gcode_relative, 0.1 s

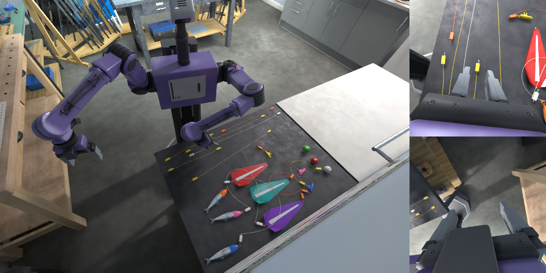R 488 -468 274, 0 0 -100, 0 -100 0, 94. L 401 79 89, -14 57 -81, 97 24 0, 34. Base. Camera 952 -101 934, -57 14 -81, 23 97 1

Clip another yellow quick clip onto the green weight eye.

T2 G91 G1 X-0.8 Y-0.4 Z-6.0
